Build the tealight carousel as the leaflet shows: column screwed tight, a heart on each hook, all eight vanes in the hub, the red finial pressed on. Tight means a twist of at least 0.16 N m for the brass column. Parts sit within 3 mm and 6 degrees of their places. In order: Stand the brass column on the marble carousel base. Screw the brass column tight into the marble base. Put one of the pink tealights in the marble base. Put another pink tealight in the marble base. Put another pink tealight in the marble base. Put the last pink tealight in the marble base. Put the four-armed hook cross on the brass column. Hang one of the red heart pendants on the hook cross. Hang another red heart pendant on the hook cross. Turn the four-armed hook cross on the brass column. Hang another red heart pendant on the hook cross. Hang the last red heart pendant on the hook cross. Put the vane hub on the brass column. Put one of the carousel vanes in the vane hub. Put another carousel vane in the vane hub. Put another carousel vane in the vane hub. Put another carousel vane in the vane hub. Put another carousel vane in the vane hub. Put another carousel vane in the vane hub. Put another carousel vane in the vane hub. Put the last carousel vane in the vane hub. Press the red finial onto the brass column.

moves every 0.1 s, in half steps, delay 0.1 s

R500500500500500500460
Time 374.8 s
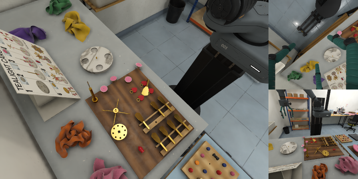C563 R515601438500600500565500424128e549505394

R494502487500496500460
R485504465500488500460
R473506436500480500460
R462508411500472500460
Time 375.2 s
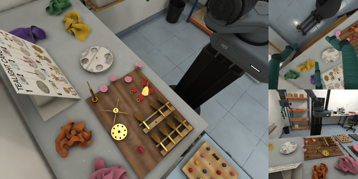C563 R512602432500600500570500429111e548505391

R456510398500468500460
R452510393500466500460
R452510393500466500460
R454512394500466500460
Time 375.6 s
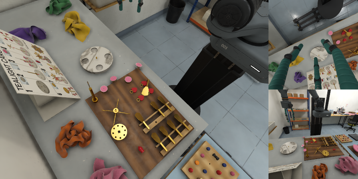C563 R502604410500600500585500448075e544503378

R455512391500466500500
R453510392500466500500
R454510396498466501500
R453510395498466501500
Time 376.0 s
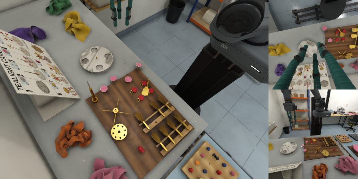C563 R491607383500600501597500476040e539504362

R453510395498466501500
R454512394500466500500
R453512392500464500500
R452510393498464501500
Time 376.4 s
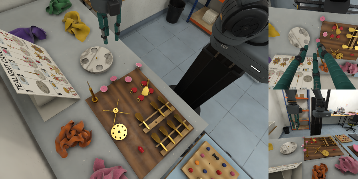C563 R482609362501600501600499499040e534506353

R450510392498466501500
R452512393498466501500
R454512396498468501500
R455510404498470501500
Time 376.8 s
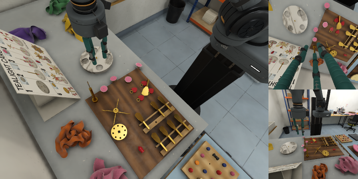C563 R471611338501600501597499525040e527513340

R461512420497474503500
R471518440497480503500
R481522461498486501500
R490526482
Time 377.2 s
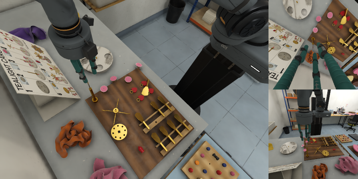C563 R464615321500600501591499542040e521523331

R495520497
hold
R500500500498500501500
hold
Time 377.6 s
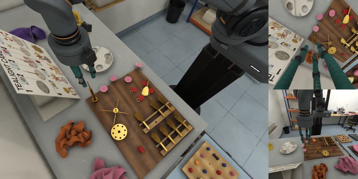C563 R463618320500600500590500543040e519526330

hold
R498504501500500500486
R499520498
R499538496
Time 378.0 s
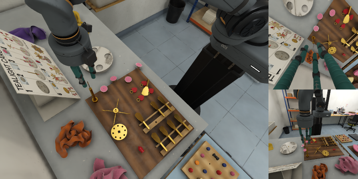C563 R463619320500600500590500544037e519526330

R499558496
R499570498
R500574500e488542492
R500572500e491542492
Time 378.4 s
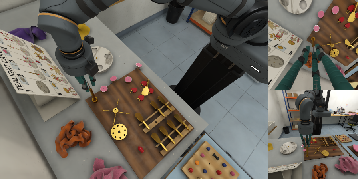C563 R463632320501600500590499544026e516532329

R499564498e490540495
R498556501
R498542501
R500528500
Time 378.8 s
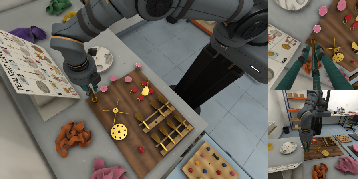C563 R463646320501600500590499544026e514542328

R500512500
hold
R500500500
R500500500500500500474
hold
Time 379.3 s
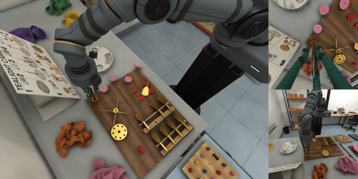C563 R463649320500600500590500544026e514544328

hold
hold
hold
hold
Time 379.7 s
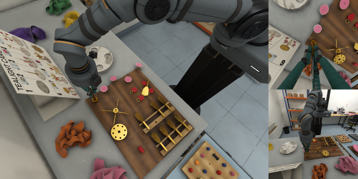C563 R463649320500600500590500544012e513544328

hold
hold
hold
hold
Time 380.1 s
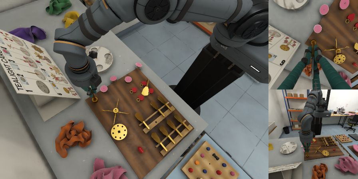C563 R463649320500600500590500544011e513544328

R500498500
R500482500
R501466502
R501458510
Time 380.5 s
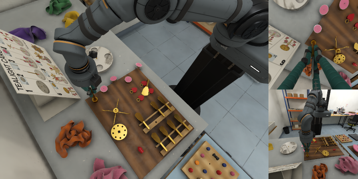C563 R463647320500600500590500544011e514543328

R500460524500498500500
R495464552
R494468578500496500500
R494472599500494500500
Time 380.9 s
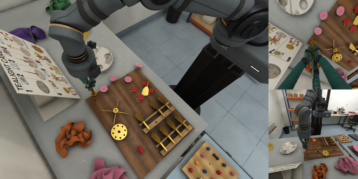C563 R463639325500600500590500545011e515536332

R492480609502492499500
R491490611502492499500
R490496613502494499500
R493498613502494499500
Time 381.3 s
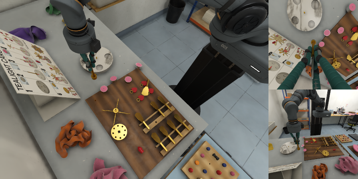C563 R461635349500600501587500550011e513533347

R491500611503494500500
R493500604501494502500
R493500592501494502500
R494506572
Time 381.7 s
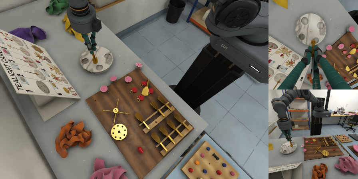C563 R459635373500600501584499554011e512535363

R495514552502498499500
R497520530
R499522511501498502500
R498514501
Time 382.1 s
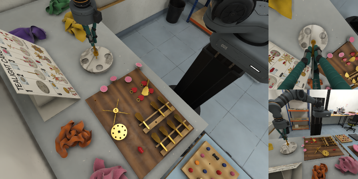C563 R458638385501600502583498555011e510540371

hold
R500498500
hold
hold
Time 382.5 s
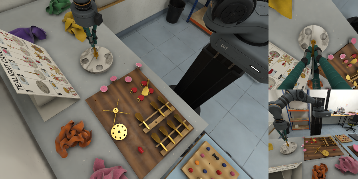C563 R458640386500600502583498556011e510541371

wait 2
R500502497
R500504494
R500502494
R500502494
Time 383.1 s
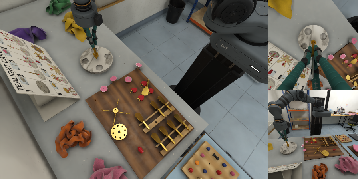C563 R458640385500600502583498556011e510541371

R500506497
R500508500
R498508501
R501508502
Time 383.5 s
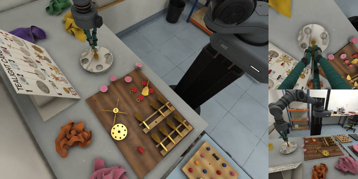C563 R458642384500600502583498556011e510542370

R501508502
R500508500
R500508500
R500506500
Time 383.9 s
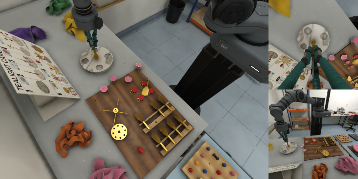C563 R458644384500600502583498556011e510543371

R499498498
hold
hold
hold
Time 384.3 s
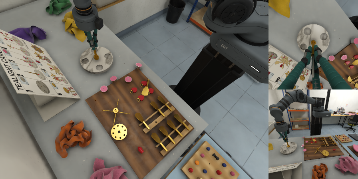C563 R458644385500600502583499556011e510543371

hold
hold
R500500500497500500500
R501500502496500501500
hold
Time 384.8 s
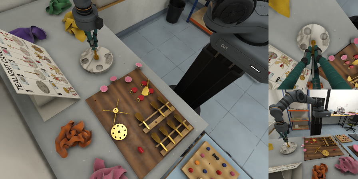C563 R458644385500600501583499556011e510543371

hold
R500500500500524500500
R500500500500552500500
R500500500500576500500
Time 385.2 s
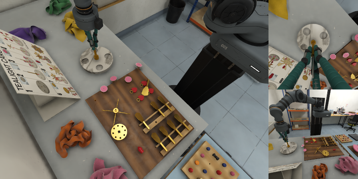C563 R458644385500600500592500539011e510543371

R500500500500594500500
R500500500500600500500
R500500500500602500500
R501500502498602501500
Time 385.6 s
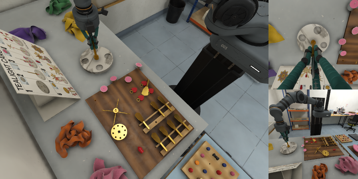C563 R458644385500600501597500475011e510545370

R500500500498600501500
R500500500500602500500e502518493
R500500500500604500500
R500500500500602500500
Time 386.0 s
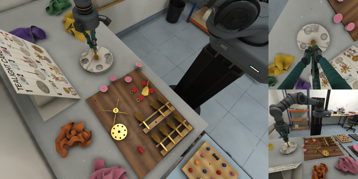C563 R458644385500600500551500414011e511547369

R500500500500602500500
R500500500500604500500
R500500500500602500500e500522494
R500500500500602500500
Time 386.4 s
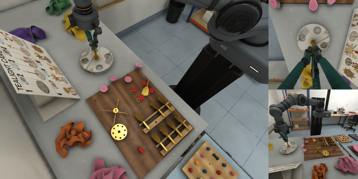C563 R458644385500600500475500403011e512550368

R500500500500602500500
R498500501500602500500
R498500501500602500500
R498500501500602500500
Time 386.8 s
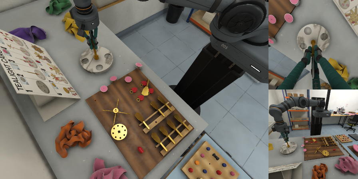C563 R458644385501600500414500449011e512554367

R498500501501602502500e505520493
R498500501501604502500
R498500501500602500500
R498500501500602500500
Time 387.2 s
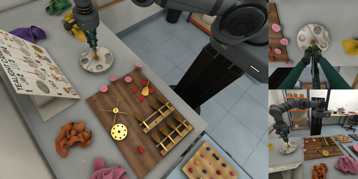C563 R458644385500600500403500525011e513558366

R498498501500602500500
R498498501500602500500
R498498501500602500500
R498498501500602500500
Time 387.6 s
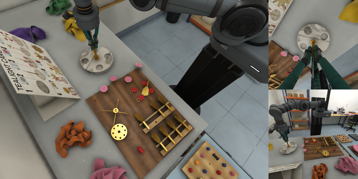C563 R458644385500600500450500586011e514562366

R498498501502600499500
R498498501500582500500
R498498501500562500500
R498498501500534500500
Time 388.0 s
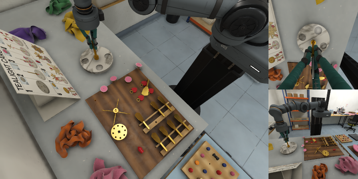C563 R458644385500600500515500599011e514565365

hold
hold
R498500501500474500510
R498500501500446500508
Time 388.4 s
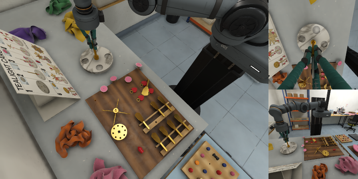C563 R458644385500600500517500598012e514565365

R500500500500418500500
R502500499500400500500
R502500499500394500500
R500500500498392501500
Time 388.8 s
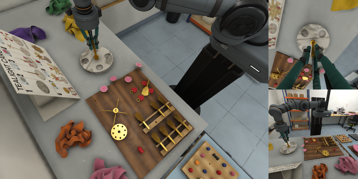C563 R458644385500600500458500591019e513562366

R498500501498392501500
R500500500500392500500
R502500499500392500500
R502500499500392500500e498486501
